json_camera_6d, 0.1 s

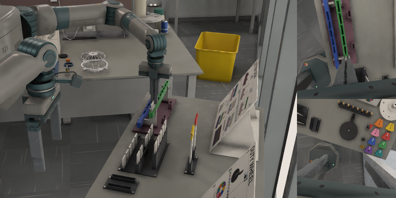R -255 130 1016, -2 89 46, -9 46 -88, 128. L 25 7 1689, -2 89 47, 97 13 -22, 4. Base. Camera 921, 2 -89 -46
{"right": {"position": [-0.255, 0.130, 1.016], "rotation": [0.996, 0.059, -0.071, -0.091, 0.458, -0.884], "gripper": 0.128}, "left": {"position": [0.025, 0.007, 1.689], "rotation": [0.253, -0.445, 0.859, 0.967, 0.135, -0.215], "gripper": 0.004}, "base": [0.000, 0.000, 0.000]}

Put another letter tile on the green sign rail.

{"right": {"position": [-0.255, 0.130, 1.016], "rotation": [0.996, 0.059, -0.071, -0.091, 0.457, -0.885], "gripper": 0.128}, "left": {"position": [0.024, 0.010, 1.691], "rotation": [0.253, -0.445, 0.859, 0.967, 0.134, -0.216], "gripper": 0.000}, "base": [0.000, 0.000, 0.000]}
